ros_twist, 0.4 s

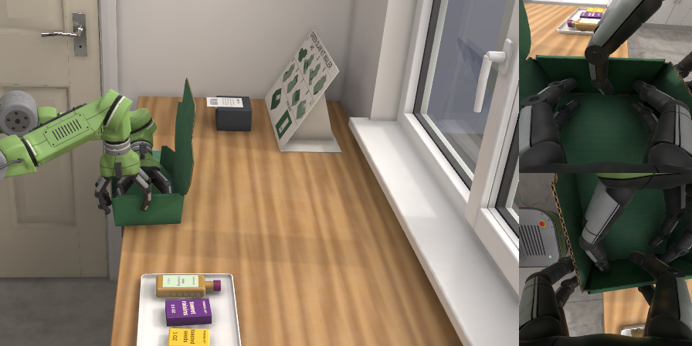R 546 81 54, 9 4 -100, 99 6 9, 69, tips 19 -43 147, 18 43 146, -18 43 146, -18 -43 146. L 590 102 34, 13 -86 -49, -99 -15 0, 81, tips 18 47 146, 18 -50 146, -18 -48 147, -18 48 147. Base. Camera 730 -1438 954, 8 88 -47, 100 -5 7

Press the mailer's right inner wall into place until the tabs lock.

right_twist: {linear: {x: 0.000, y: -0.015, z: 0.002}, angular: {x: 0.00, y: 0.00, z: 0.00}}
right_gripper: {position: 0.070}
right_thumb: {thumb_x: 0.000, thumb_y: 0.000, thumb_z: 0.000}
right_index: {index_x: 0.000, index_y: 0.000, index_z: 0.000}
right_middle: {middle_x: 0.000, middle_y: 0.000, middle_z: 0.000}
right_ring: {ring_x: 0.000, ring_y: 0.000, ring_z: 0.000}
left_twist: {linear: {x: 0.001, y: 0.006, z: -0.010}, angular: {x: 0.00, y: 0.00, z: 0.00}}
left_gripper: {position: 0.079}
left_thumb: {thumb_x: 0.003, thumb_y: 0.004, thumb_z: 0.000}
left_index: {index_x: 0.000, index_y: 0.003, index_z: 0.002}
left_middle: {middle_x: 0.000, middle_y: 0.000, middle_z: 0.000}
left_ring: {ring_x: 0.000, ring_y: 0.000, ring_z: 0.000}
cmd_vel: {linear: {x: 0.000, y: 0.000}, angular: {z: 0.000}}
